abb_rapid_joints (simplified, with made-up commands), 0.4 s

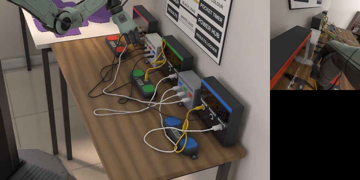R joints -82 36 63 -42 -102 125, 328 596 835, 26 28 -93, 72 -70 -1, 0, tips 22 44 129, 25 65 131, 8 53 89, -13 48 80. Torso joints 620. Base. Camera 1005 -902 1702, -34 75 -57, 90 43 4
MoveAbsJ [-81.7,35.9,62.8,-42.3,-102.4,125.5], v10, fine, tool0;
g_MoveTo 0.0;
Set_thumb [22.4,43.8,128.7];
Set_index [24.9,65.5,131.1];
Set_middle [8.3,52.6,89.2];
Set_ring [-13.4,48.4,79.7];
Set_torso [619.9];
Set_base [0.0,0.0,0.0];

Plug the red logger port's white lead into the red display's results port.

MoveAbsJ [-81.7,36.0,62.7,-42.3,-102.3,125.5], v10, fine, tool0;
Set_thumb [22.4,47.0,126.8];
Set_index [25.4,59.9,128.5];
Set_middle [8.3,52.6,85.2];
Set_ring [-13.4,48.4,75.7];
